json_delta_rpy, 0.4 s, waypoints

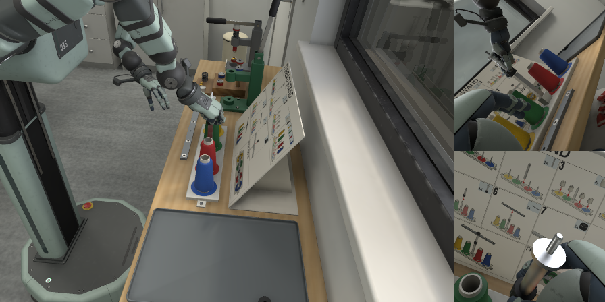R 496 0 918, -2 47 -88, 97 -20 -13, 18, tips 13 26 103, 20 55 105, 6 58 105, -8 35 49. L 302 166 837, 36 -34 -87, -65 58 -49, 81, tips 13 11 103, 20 -89 104, 5 -89 105, -8 -34 56. Base. Camera 558 -787 1430, -1 78 -62, 100 6 7

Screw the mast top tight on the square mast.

{"right": {"position": {"x": -2.2, "y": 0.0, "z": -0.6}, "rotation": {"roll": -0.5, "pitch": 0.4, "yaw": -30.6}, "grip": 0.21, "thumb": {"thumb_x": -0.5, "thumb_y": -0.8, "thumb_z": 0.2}, "index": {"index_x": -0.4, "index_y": 0.8, "index_z": 0.0}, "middle": {"middle_x": -0.7, "middle_y": 0.5, "middle_z": 0.0}, "ring": {"ring_x": 0.0, "ring_y": 0.1, "ring_z": 0.7}}, "left": {"position": {"x": -0.6, "y": 0.0, "z": 0.1}, "thumb": {"thumb_x": 0.0, "thumb_y": -0.3, "thumb_z": 0.1}, "index": {"index_x": 0.1, "index_y": 0.0, "index_z": 0.0}, "middle": {"middle_x": 0.1, "middle_y": 0.0, "middle_z": 0.0}, "ring": {"ring_x": -0.1, "ring_y": 0.4, "ring_z": 0.0}}, "base": {"forward": -0.1, "left": -0.1, "turn_left": 0.0}}
